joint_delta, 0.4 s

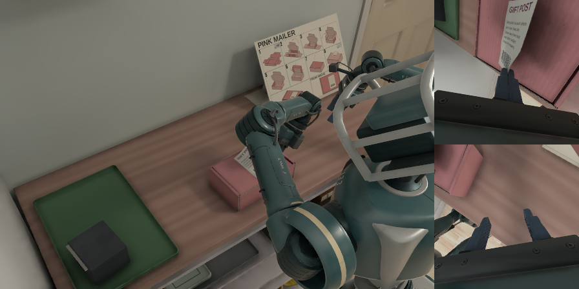R joints 85 74 -74 112 -80 78 -6, 446 -286 161, 24 34 -91, 70 -71 -8, 60. L joints 107 -16 -117 69 -69 106 78, 420 -11 110, -2 62 -79, 5 -78 -62, 0. Torso joints 371. Base. Camera -245 635 1021, 61 -41 -68, -56 -83 0

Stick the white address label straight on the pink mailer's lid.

R500500500500500500501500 L498583536594483390532501 B500500500
